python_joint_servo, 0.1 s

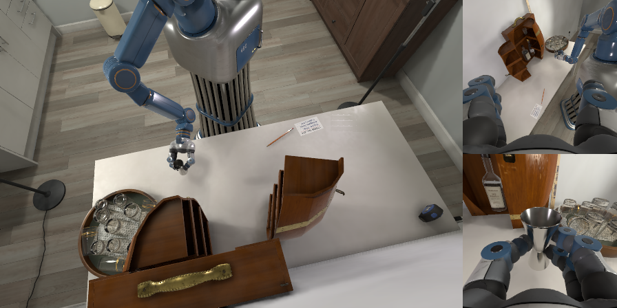R joints 102 93 21 96 -42 -87 58, 191 -560 142, 50 -84 -21, -86 -51 1, 18, tips 0 -21 116, 16 22 118, -15 19 117. L joints -4 5 -10 111 42 76 -33, 382 96 716, -3 -87 -50, -98 12 -16, 115, tips 0 72 116, 15 -71 117, -15 -71 117. Torso joints 471. Camera 599 -697 994, -27 31 -91, 83 55 -6
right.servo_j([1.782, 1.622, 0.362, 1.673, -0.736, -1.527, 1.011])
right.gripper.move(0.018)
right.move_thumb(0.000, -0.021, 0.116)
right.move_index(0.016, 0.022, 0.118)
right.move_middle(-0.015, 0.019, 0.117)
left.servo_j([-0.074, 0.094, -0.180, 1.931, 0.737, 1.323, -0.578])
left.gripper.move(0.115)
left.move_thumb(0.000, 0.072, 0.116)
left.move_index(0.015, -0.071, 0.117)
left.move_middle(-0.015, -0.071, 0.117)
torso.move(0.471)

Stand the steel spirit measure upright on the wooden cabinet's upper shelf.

right.servo_j([1.731, 1.553, 0.427, 1.771, -0.668, -1.535, 0.932])
right.gripper.move(0.004)
right.move_thumb(0.000, -0.014, 0.113)
right.move_index(0.015, 0.015, 0.115)
right.move_middle(-0.015, 0.015, 0.115)
